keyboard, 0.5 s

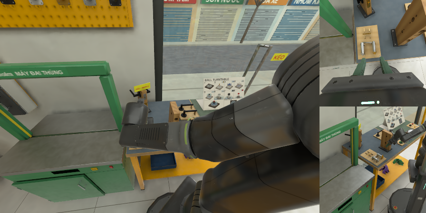R -87 429 368, -4 87 50, 100 0 8, 42. Base. Head 47 38. Camera 662, 0 61 79, 100 0 0

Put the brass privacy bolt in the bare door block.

> f47 s1
